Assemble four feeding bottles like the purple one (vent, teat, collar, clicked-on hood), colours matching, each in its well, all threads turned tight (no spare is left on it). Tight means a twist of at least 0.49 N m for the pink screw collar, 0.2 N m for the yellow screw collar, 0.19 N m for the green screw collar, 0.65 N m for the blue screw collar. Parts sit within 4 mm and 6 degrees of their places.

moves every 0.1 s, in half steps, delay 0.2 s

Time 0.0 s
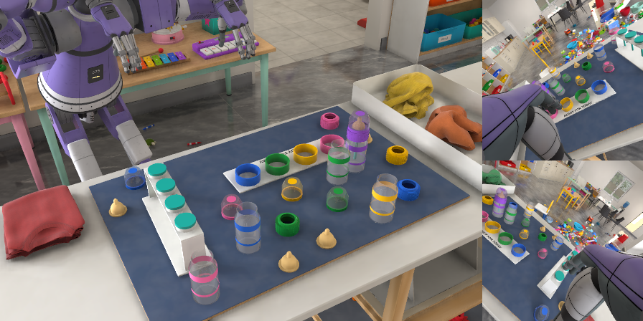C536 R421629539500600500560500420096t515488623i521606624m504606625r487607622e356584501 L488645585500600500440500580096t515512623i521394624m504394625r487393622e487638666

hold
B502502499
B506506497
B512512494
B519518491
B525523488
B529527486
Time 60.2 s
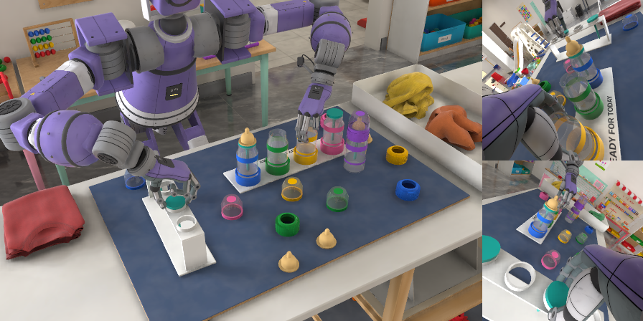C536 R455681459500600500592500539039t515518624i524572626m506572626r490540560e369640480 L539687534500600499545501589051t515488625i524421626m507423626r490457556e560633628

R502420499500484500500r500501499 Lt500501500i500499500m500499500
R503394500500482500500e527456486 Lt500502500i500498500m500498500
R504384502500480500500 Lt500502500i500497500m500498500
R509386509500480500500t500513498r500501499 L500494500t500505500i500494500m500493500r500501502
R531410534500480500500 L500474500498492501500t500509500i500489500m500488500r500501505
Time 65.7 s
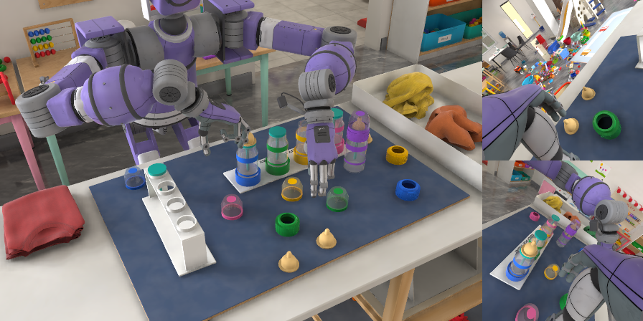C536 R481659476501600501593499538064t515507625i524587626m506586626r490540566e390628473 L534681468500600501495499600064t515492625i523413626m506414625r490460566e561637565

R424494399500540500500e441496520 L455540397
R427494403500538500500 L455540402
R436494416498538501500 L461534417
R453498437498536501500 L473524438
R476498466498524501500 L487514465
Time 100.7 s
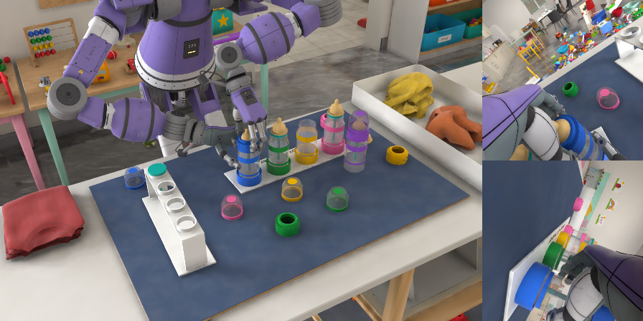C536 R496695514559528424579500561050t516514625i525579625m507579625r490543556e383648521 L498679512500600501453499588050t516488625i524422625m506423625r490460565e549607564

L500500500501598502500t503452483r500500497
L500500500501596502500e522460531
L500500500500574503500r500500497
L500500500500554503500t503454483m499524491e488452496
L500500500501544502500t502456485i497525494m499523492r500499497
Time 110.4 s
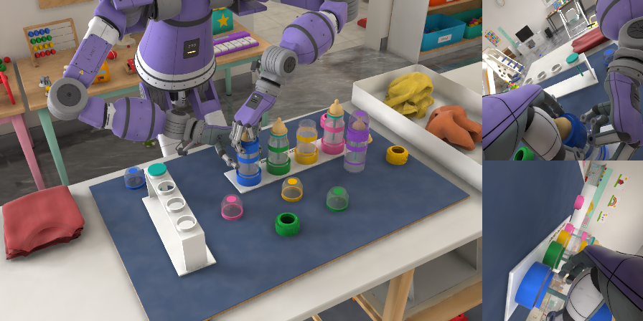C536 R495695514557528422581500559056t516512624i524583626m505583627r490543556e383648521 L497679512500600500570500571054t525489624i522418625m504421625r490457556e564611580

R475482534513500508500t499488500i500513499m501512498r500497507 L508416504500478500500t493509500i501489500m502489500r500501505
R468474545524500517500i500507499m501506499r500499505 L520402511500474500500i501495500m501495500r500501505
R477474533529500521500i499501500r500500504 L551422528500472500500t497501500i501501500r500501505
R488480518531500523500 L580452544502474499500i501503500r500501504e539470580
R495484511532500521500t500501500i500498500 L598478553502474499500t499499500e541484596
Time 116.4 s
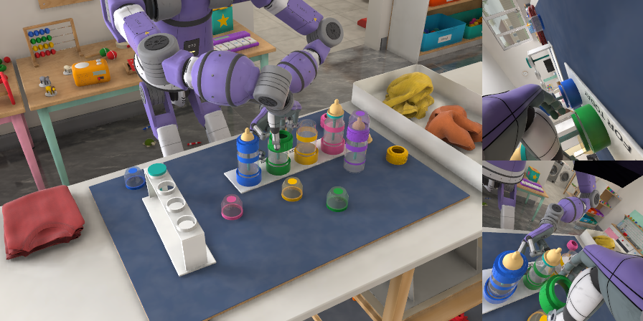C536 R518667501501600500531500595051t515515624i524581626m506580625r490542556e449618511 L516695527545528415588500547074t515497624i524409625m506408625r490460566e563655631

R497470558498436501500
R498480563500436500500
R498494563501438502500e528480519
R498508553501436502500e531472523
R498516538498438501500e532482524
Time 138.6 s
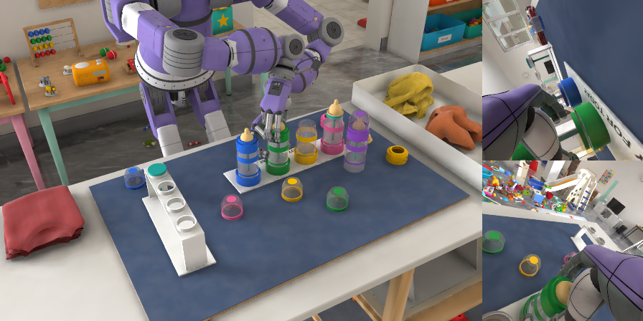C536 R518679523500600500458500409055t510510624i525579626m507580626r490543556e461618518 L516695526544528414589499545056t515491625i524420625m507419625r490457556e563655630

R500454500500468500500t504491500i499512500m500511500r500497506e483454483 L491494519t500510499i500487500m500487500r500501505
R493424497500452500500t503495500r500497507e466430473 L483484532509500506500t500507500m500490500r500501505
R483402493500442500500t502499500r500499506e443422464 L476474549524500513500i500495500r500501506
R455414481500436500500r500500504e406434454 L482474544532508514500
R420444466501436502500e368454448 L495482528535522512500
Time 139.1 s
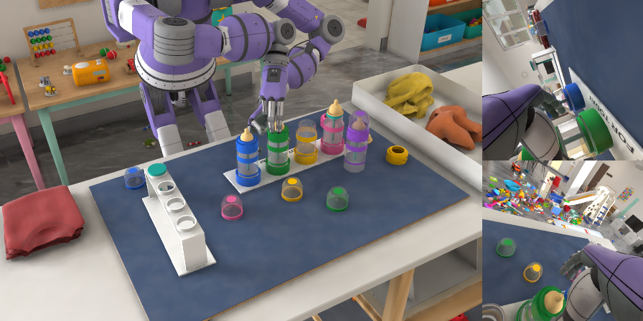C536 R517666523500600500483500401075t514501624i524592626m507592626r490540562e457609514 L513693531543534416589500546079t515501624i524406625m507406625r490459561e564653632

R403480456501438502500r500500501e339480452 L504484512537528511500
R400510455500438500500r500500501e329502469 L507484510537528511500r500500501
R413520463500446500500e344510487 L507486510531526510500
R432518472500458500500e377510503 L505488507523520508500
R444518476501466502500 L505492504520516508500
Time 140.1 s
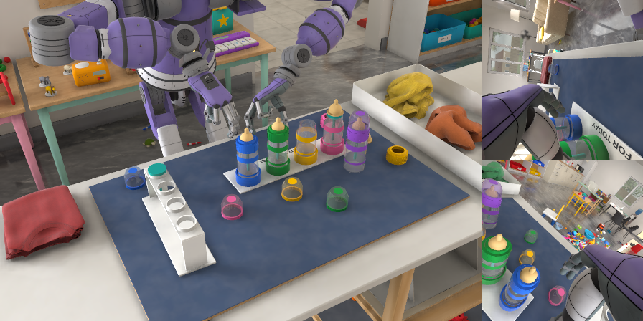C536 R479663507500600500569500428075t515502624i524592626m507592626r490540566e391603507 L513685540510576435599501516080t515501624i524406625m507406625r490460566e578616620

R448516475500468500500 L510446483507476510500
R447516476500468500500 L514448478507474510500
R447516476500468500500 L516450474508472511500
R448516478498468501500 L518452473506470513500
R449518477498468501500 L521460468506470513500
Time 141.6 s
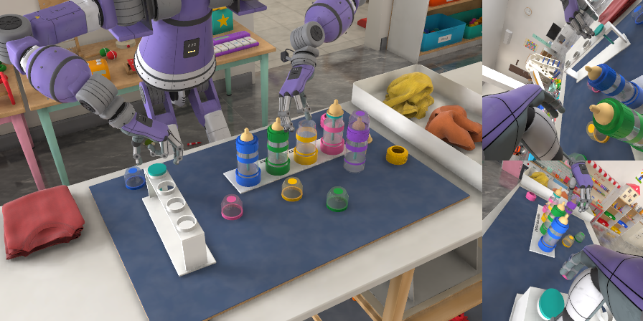C536 R441675491500600500600500509075t515502624i524592626m507592626r490540566e359609527 L531667514522592467557516581080t515501624i524406625m507406625r490460566e577611610

L556564424513444522500
L557562421513444522500
L558564420515442521500
L552558432515444521500
L543548443513444522500
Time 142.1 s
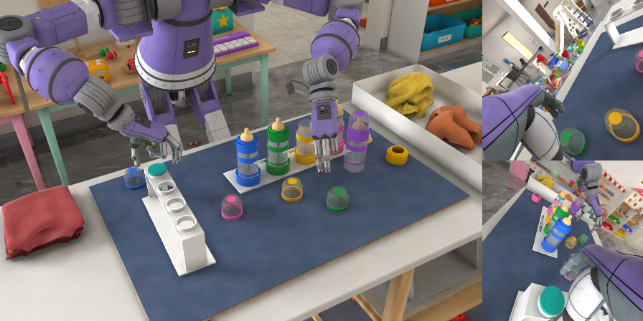C536 R440676490500600500599500512075t515502624i524592626m507592626r490540566e359609526 L546685494512599490505509599080t515501624i524406625m507406625r490460566e570620593

L528530463509456516500
L511512485
L503500498500496500500
hold
Li500502500m500501500
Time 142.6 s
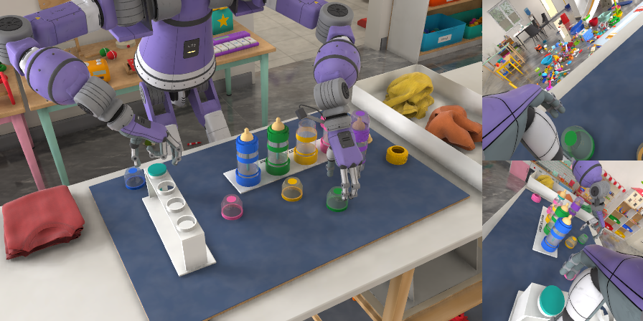C536 R440676490500600500599500512075t515502624i524592626m507592626r490540566e359609526 L553693484499600501469498595080t515501624i524406625m507406625r490460566e560627579

L502514499499502498500t500494500i500507500m500506500e499500498
L503536500496500498500t500488500i500513500m500512500e496512498
Re500490497 L501546502t500488500i500513500m500512500
L500544500t500489500i500513500m500512500
L500534500t500490500i500511500m500512500
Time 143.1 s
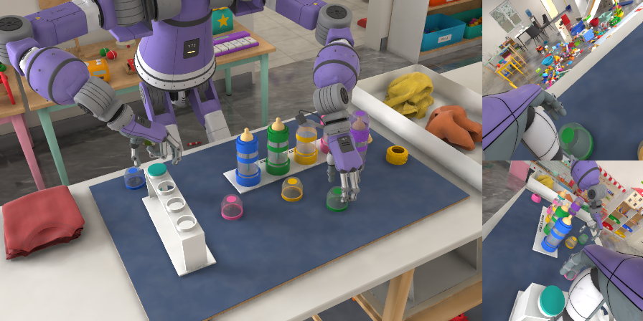C536 R440676490500600500599500512075t515502624i524592626m507592626r490540566e359609526 L553698484500600500469500595063t515493625i524416625m507414625r490460566e560628578

L499520498t500490500i500501500m500507500
L498516501t501501500i499500500m499500500
Lt502495500i499502500m500500499r500500499
Lt502491499i499506499m500504499r500500497
Lt501487498i500507499m500506499
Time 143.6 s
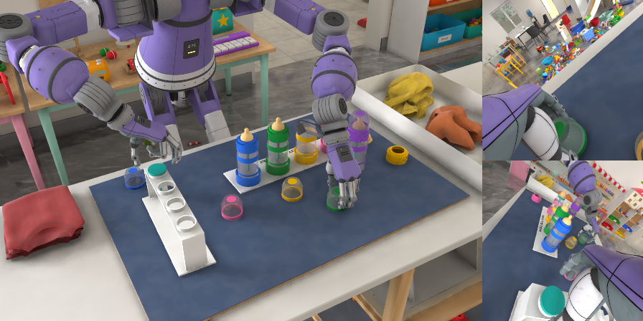C536 R440676490500600500599500512075t515502624i524592626m507592626r490540566e359608526 L553705484500600500469500595050t514488625i524422625m506423625r490460566e558632578

L498488504500504500500r500500497
L496466508500510500500t500486498i499508499m500507499r500500497
L484438519500516500500i499508499
L463418538500520500500r500500497e541452537
L452410553500520500500t500487499e542446542
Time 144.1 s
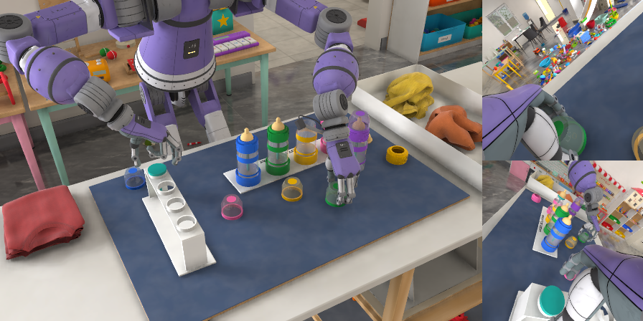C536 R440676490500600500599500512075t515502624i524592626m507592626r490540566e359608526 L552700485500600500474500597048t515487624i524424625m506424625r490460561e559630579

L447412560501520502500r500499497
L445414561503522500500
L445416561503522500500
L443414562501520502500t501486498r500499498
L443414565501520502500e518458536
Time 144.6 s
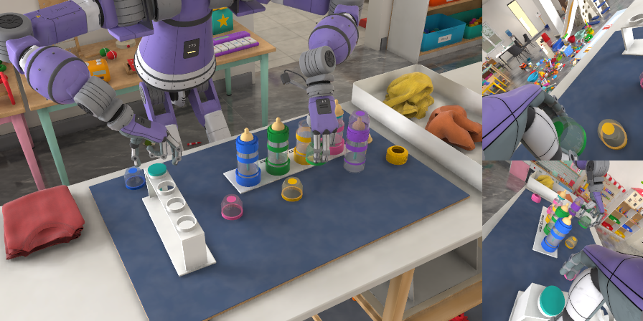C536 R440676490500600500599500512075t515502624i524592626m507592626r490540566e359608526 L539676500501600499493501600048t514487624i524424625m506424625r490459558e570618590

L440424567500522500500e514458530
L433440572503522500500r499499499e512468528
L440474567503522500500e509486523
L455512551501522502500
L473526531501516502500
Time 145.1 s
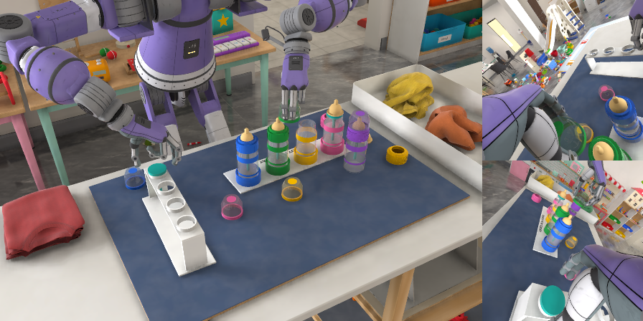C536 R440676490500600500599500512075t515502624i524592626m507592626r490540566e359608526 L523657518501600499513501599048t514487624i524424625m506424625r490457555e574608600

L488514511
hold
hold
L500502500
L500518500503500500500t502476496i499512498m500511497r501500501
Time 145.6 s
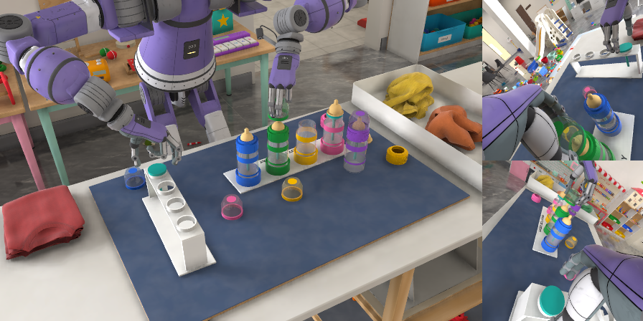C536 R440676490500600500599500512075t515502624i524592626m507592626r490540566e359608526 L518661524500600499522501598048t514487624i524424625m506424625r489457555e575610602

L498536501t503463491i498519496m499517495
L500540500t504460488i498520495m499519493
L500534500t504458488i497522495m499520494
L500526500m500520493
L500520500
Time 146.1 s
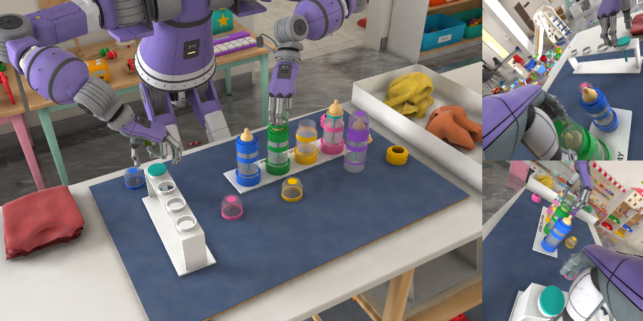C536 R440676490500600500599500512075t515502624i524592626m507592626r490540566e359608526 L518667524500600501522499598046t514486624i524425625m506425625r490457556e575613602

L500516500t504458487
L500516500
L501520502
L501524502
L501530502
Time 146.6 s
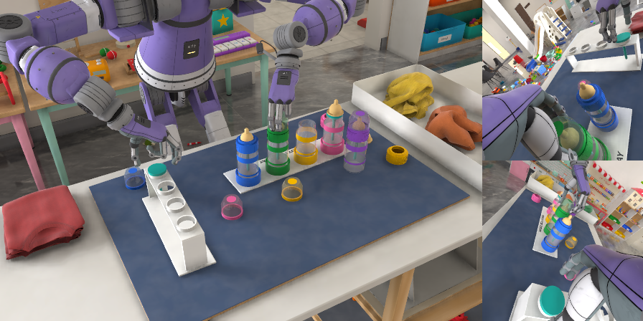C536 R440675491500600500599500512075t515502624i524592626m507592626r490540566e359608526 L517671523500600500522500598046t514486624i524426625m506426625r490457556e575615602

L502534503
L502534503
L502530503
L502514503e500496500
L502500503
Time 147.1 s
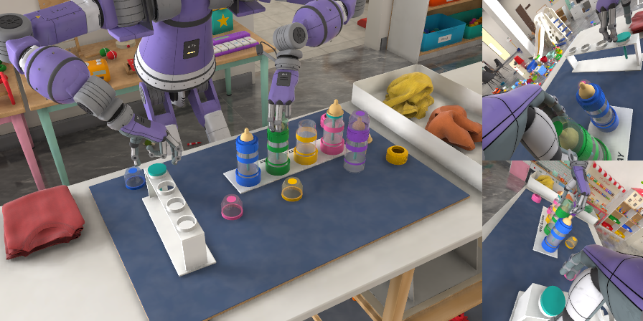C536 R440676491500600500599500512075t515502624i524592626m507592626r490540566e359608526 L517672523500600499522501598046t514487624i524426625m506426624r490457556e575616602

L502498503
hold
hold
hold
R500516500t500503500i500498500m500498500 L500500500t503468493i498516497m500515496
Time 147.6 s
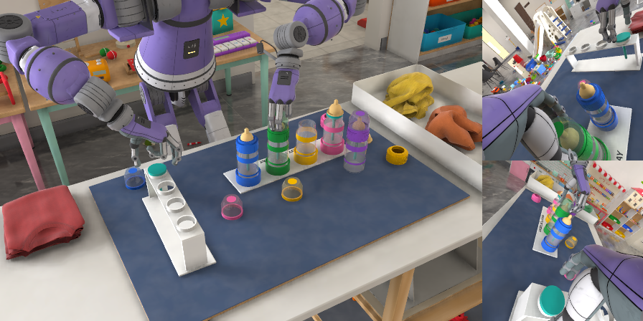C536 R440676490500600500599500512075t515502624i524592626m507592626r490540566e359608526 L517671524500600500522500598046t514487624i524426625m506426625r490457556e575615602

R500532500t500509500i500493500m500492500 Lt501489499i499506499m500505499
R498530501t500512500i500489500m500488500 Lt500501500i500499500m500499500
R500518500t500512500i500489500m500488500 Lt500501500i500499500
R500510500t500511500i500489500m500488500 Lt500501500i500498500m500498500
Rt500510500i500488500m500487500 L500494500500498500500t500502500i500498500m500498500
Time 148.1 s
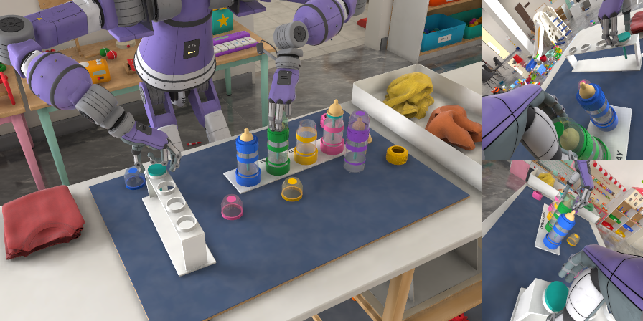C536 R440681490500600500599500512057t515511624i524583626m507583626r490540566e360609525 L517671524500600500522500598049t514489624i524424626m506424625r490457556e575615602

Rt500509500i500488500m500494500 L500472500500492500500t500504500i500495500m500495500r500501501
Rt501500500i500500499m500499499 L500446500500484500500t501507500i500489500m500489500r500501505
Rt501507499i500500499m499498498r500500498 L504418502502476499500t501507500i500488500m500489500r500502506
Rt502512498i499498499m499495498r500500497 L513402505502474499500t501504500i500492500r500502506e499446498
Ri499495499 L543426523500472500500r500501505
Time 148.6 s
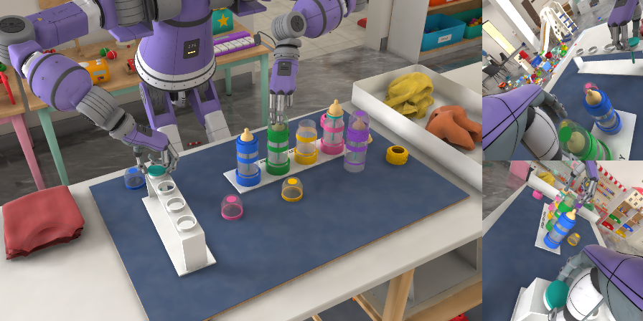C536 R440682490500600500599500512042t515517625i524574626m507574626r490540566e360609525 L518663524500600500513500599064t514494624i524415626m506416625r490458559e575612602

R501496502t501513497i499492499m500492498r500500497 L578466541500472500500
R502476503501494502500t500513498m500491498r500500497 L596500550501472502500t500499500r500500502
R501448502500486500500 L599518550500472500500
R499414498500480500500m500493498r500500497 L602528551500472500500
R500388500500478500500 L599528550502472499500
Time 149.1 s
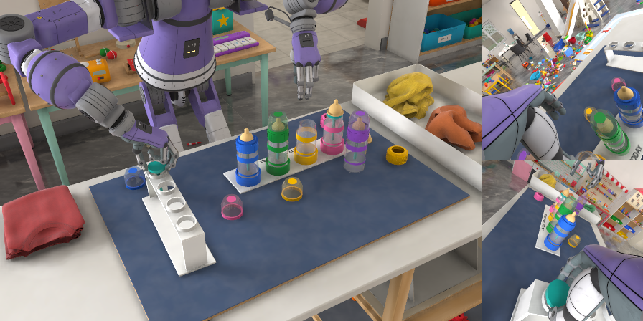C536 R440678491500600500599500515039t515519624i524574625m506573625r490540561e360609525 L535651533499600500486500599071t515497624i524410626m506411625r490460565e578605614

R511378505500478500500t500514497r500501497 L596532550502472499500
R525382512501476502500 L598538549500472500500
R560416526501476502500 L586554542500472500500
R592444540500476500500r500501499e562468456 L576572539500472497500
R608462549501476502500e575464450 L569586535500472497500
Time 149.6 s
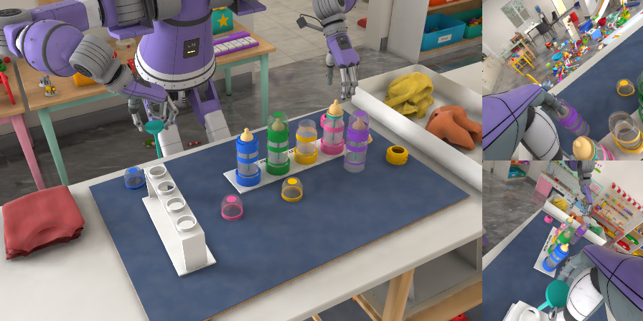C536 R444648492500600499593500536039t515518624i524573625m506572625r490541557e362603524 L562660546499600500461499592071t515496624i524410626m506411625r490460566e578609639

R609466551501476502500e583470451 L561590531500472500500
R612468551502476499500r499501499e589470457 L560594529500470500500
R611472549500478497500e598470463 L557592529500472500500
R612472551499476498500e607472468 L547580525499472498500
R610474552500476500500e610478476 L534558517499474498500e502512486
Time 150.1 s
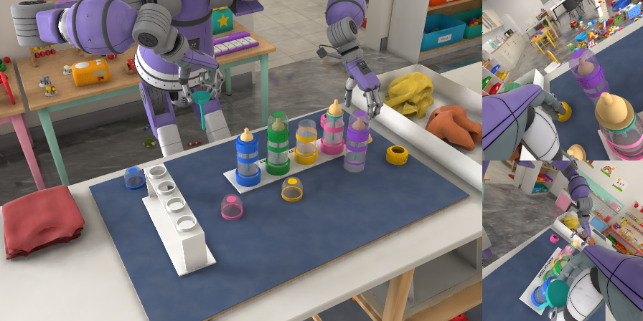C536 R474638506499600500583501556039t515519624i524573625m506573625r490543556e383595511 L580684555499600501437499578071t515496624i524410626m506411625r490460566e576613646

R613482553502476499500e618484483 L519532509500484500500e502506486
R612490551502478499500e617488493 L506508501e502496496
R613496553499478498500e624494503 Le500498497
R610502552499476498500e624500513
R613510553499476498500e631510523
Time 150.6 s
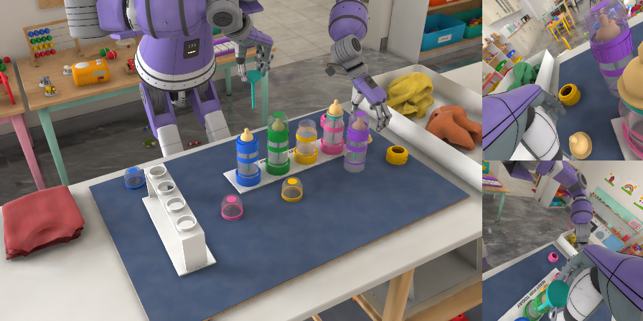C536 R504633520499600500568501573039t514519624i524573625m506573625r489543556e415589505 L586695558499600500426499568071t515496624i524410626m506411625r490460566e576615644

R608520549499478498500e622518531
R592550543502478499500e607536534 L500498500
R574580536502476499500e593552535
R547586521499476498500e564552528
R528570512498478497500
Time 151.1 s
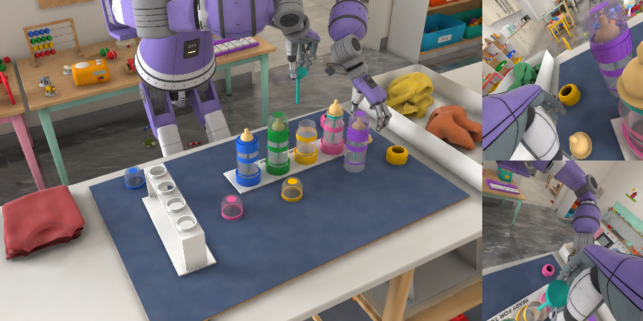C536 R533641533499600501550500587039t514519624i524573625m506573625r489543556e449593512 L586695558499600500426499568071t515496624i524410626m506411625r490460566e576615644

R511540505499488498500
R503514500
hold
hold
R500530500e500528497 L500524500t500495500i500504500m500506500
R501560502e503548498 L500546500500498497500t500489500i500510500m500511500
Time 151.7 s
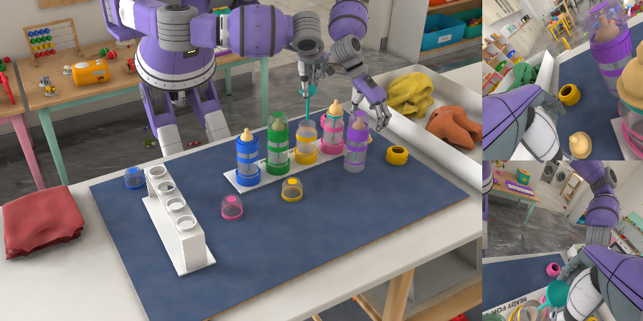C536 R538653535500600500539500592039t514519624i524573625m506573625r489543556e460602517 L586695558499600500427499568071t515496624i524410626m506411625r490460566e576615644

R503582500 L500550500t500488500i500511500m500512500
R502588499e502564506 L500544500t500489500i500511500m500512500
R498576501 L500532500t500490500i500512500m500512500
R498554501 L500518500t500491500i500513500m500512500
R500536500 L500508500t500490500i500514500m500511500
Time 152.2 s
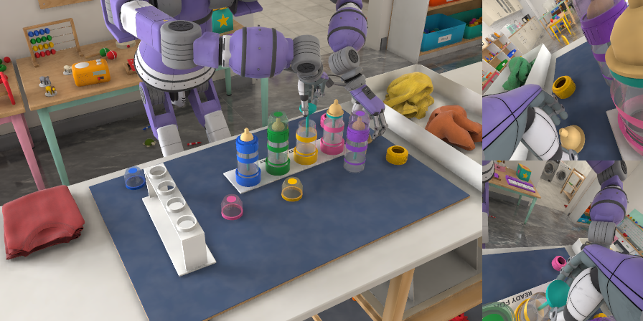C536 R539670535500600500539500592039t514519624i524573625m506573625r489543556e460614517 L586704558501600501426500567046t515484625i524422626m506424625r490460566e577619640

R500522500 Lt500490500i500507500m500505500
Lt500498499i499502499m500501499
R500504500 Lt501493498i499503498m500503498r500500499
L500502500t501488496i498506497m500506497r500500497
Lt501486497i499507498
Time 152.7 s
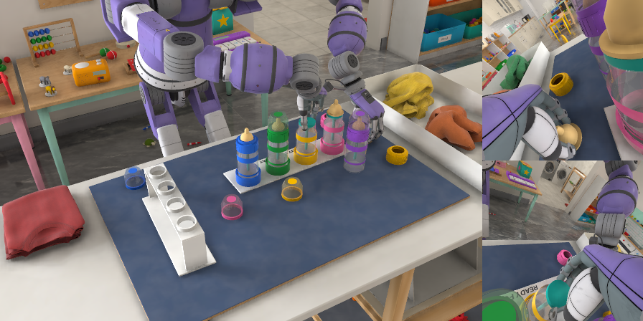C536 R538678535500600500539500592039t514518624i524573625m506572625r489543556e461620518 L586707558501600500426500567028t515477625i524434626m506434626r490460566e577620639

Lt501486497i499508498m500507498r500500497
Lr500500497
hold
Lr500500497
hold
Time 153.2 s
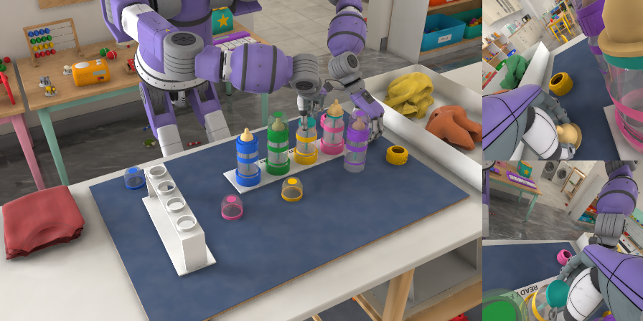C536 R539679535500600500539500592039t514518624i524573625m506572625r489543556e461620518 L586707558501600500426500567027t515477624i524434625m506435625r490460562e577620639

Lr500499497
Rt500510499i499495499m501495499 L500496500500502500500
R500502500t500503500i500498500m500498500 L500476500500506500500
R500500500t500499500i500501500m500501500 L499452498500510500500r500499499
Rt500499500i500502500 L488422494500514500500
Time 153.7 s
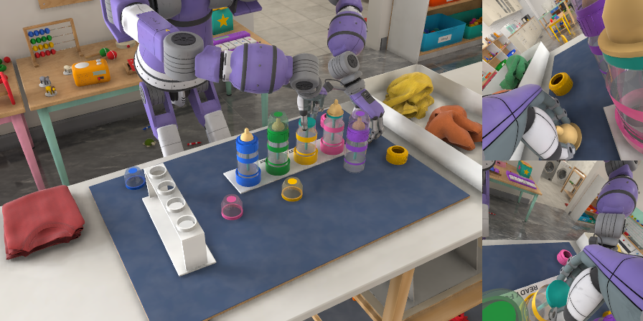C536 R539679535500600500539500592039t514518624i523573625m506572625r489543556e461620518 L586707558501600500426500568027t515477624i524434625m506435625r490459557e577619639

Rt500499500i500502500m500502500 L478398489500516500500
Rt500498500i500503500m500502500 L467390484500518500500r499499499
R500494500t500495500i500506500m500507500r500499502 L459390480501518502500
R500470500t500490500i500511500m500512500r500499505 L455392478501518502500
R496442498t501486500i500515500m500516500r501497506 L454394476500518500500
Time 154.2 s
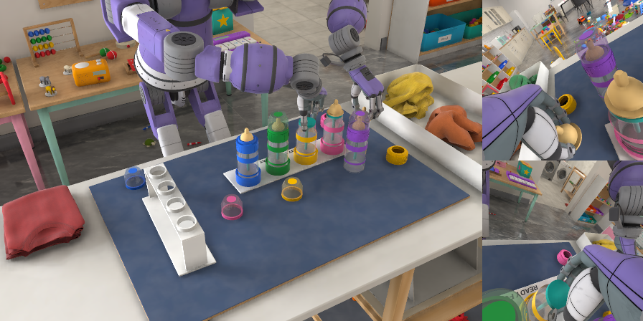C536 R539679535500600500539500592045t514516624i524576625m506575625r489543556e461620518 L582684556501600500436501577027t515477624i524434625m506435625r490458556e576613646

R483414497t501488500i500513500m500513500r501498506e478450479 L443406471500518500500
R467398494r500499505e462440470 L429424465501518502500e512482458
R434418486t500497500e434452458 L410462456501518502500
R403452480500498500500r500500502e402472451 L399500451500518500500
R386484477e389492453 L401534450500518500500
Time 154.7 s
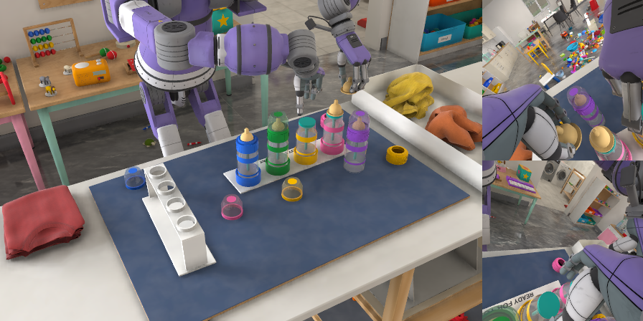C536 R535661535500600499539500592078t515500624i524594626m506593626r490540564e456610514 L567658549501600500450500587027t515477624i524434625m506435625r489457556e577609642

R383506477e389504463 L410552456500516500500
R381518476e386510473 L427556466500518500500
R381526476e384514484 L448546475498516501500
R382534478e383518494 L474528487498510501500
R385538479e387518503
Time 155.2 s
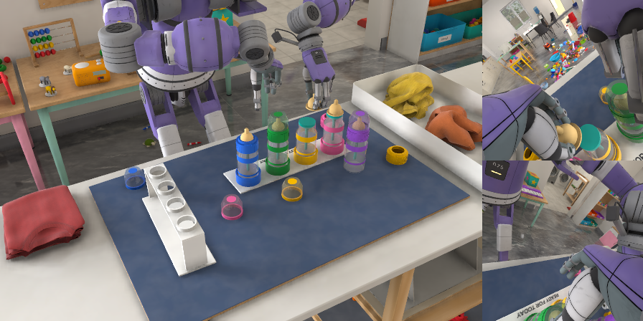C536 R505656529501600499538501592080t515499624i524594626m506594626r490540565e426608503 L542666537501600500465500594027t515477624i524434625m506435625r489457556e579611620

R387538479e393518512 L500500500
R385540479e390518521
R386540477e398514528 L500500500
R386540477e400508536
R387540479e405508542
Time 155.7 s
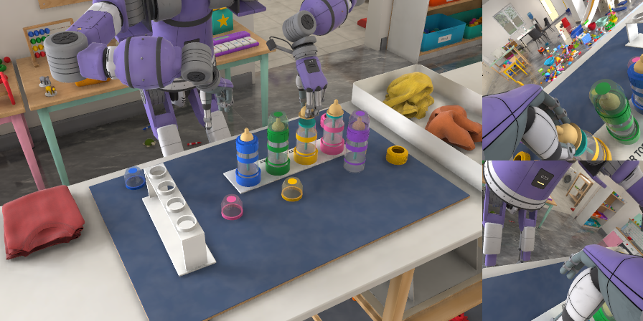C536 R474666523501600499538500592080t515499624i524594626m506594626r490540565e395612505 L538669535501600500469500595027t515477624i524434625m506435625r489457556e578613618

R389538478e413504547
R389542478
R392548478
R397560479
R409566481
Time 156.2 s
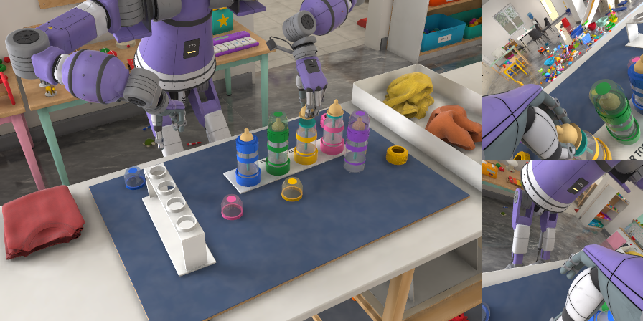C536 R443677517501600499538500592080t515499624i524594626m506594626r490540565e369614518 L538670535501600500469500595027t515477624i524434625m506435625r489457556e578613618

R422560484 L500500500
R440546488
R467524494
hold
hold
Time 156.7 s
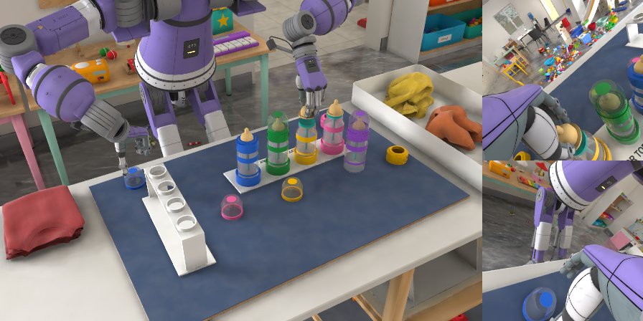C536 R419692513501600500538500592080t515499624i524594626m506594626r490540566e359616527 L538669535501600500469501595027t515477624i524434625m506435625r489457556e578613618

hold
hold
R500524500501500502500t500503500i500498500m500497500 L502512499501500502500
R500546500t500508500i500492500m500492500 L502524499
R500548500t500512500i500489500m500488500 L502526499
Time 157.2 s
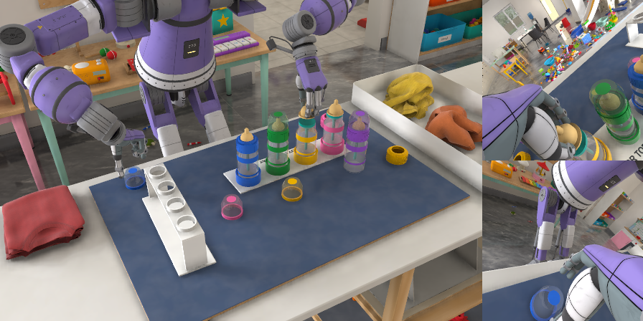C536 R418693513500600500538500593080t515499624i524594626m506594626r490540566e358616528 L538669535501600500469501595027t515477624i524434625m506435625r489457556e578613618

R500540500t500512500i500489500m500488500 L500518500
R501528502t500511500i500489500m500488500e510502490 L500508500
R500516500t500510500i500488500m500489500e509498491
R500506500t500498500i500497500m500499500e502500499
Rt500503500i500500499m500498499
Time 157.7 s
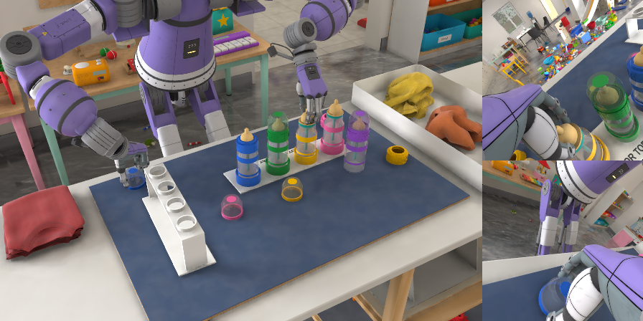C536 R418704513500600500538500593052t515513624i524580626m506579626r490540566e361619525 L539674535500600500469500595027t515477624i524434625m506435625r489457556e578615617

R499504498t500510499i499499499m500497498r500501498
Rt501514498i499497499m500495498r500500497
Rr500500497
Rt501513499i500493500m500491499r500500497
Rr500500497
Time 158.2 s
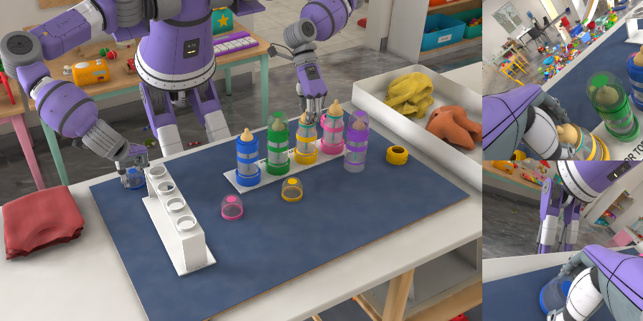C536 R418705513500600500538500593049t515514624i523578625m506578625r490540564e362619524 L539674535500600500469500595027t515477624i524434625m506435625r489457556e578615617

Rt500512499r500500497 Lt502486497i499506499m500507497
R500498500t500513498r500501497 Lt502490498i499505499m500505498
R504480499500502500500 Lt500497500i500502500m500502500
R513456501500504500500 L500498500t499500500i500499500m500499500
R534432500500506500500m500493498r500501498 L500500500t499501500m500498500
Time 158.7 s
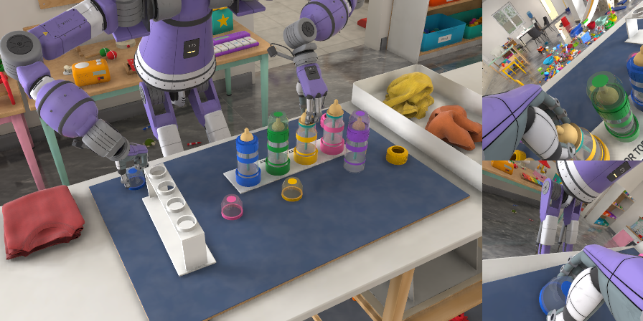C536 R418705513500600500538500593048t515514625i524577626m506577625r490541559e362619525 L539674535500600500469500595027t516477624i524434626m506435625r489457556e578615617

R556412500500508500500 Lt500501500i500498500m500498500
R566410500500508500500 Lt500502500i500498500m500498500
R573414500500508500500 L500494500500502500500t500505500i500493500m500493500r500501502
R582422501500508500500 L501470502500512500500t500510500i500488500m500488500r500501505
R589430501502508499500e552486459 L504448509500524500500t500514500i499484500m500484500r501503506
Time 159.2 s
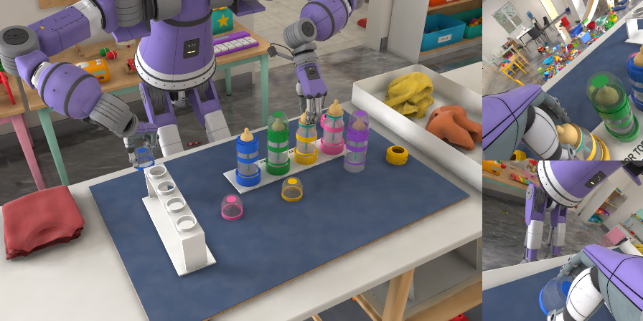C536 R429686513500600500543501590048t515514624i524577626m506577625r490542556e362615524 L539674535500600500469500595032t515479625i524432626m506432625r489457556e578615617

R598442500502508499500t501514498r500501499e561482455 L519440538500534500500t500516500i499483500m500483500r501502506
R605454500500508500500 L537446570501540502500t500515500i500484500m500484500r500501505
R606458501500508500500 L548472593501540502500t500508500
R602460502500508500500 L550498599500540500500i500496499r500500502
R584468502499506498500 L543514582500534500500
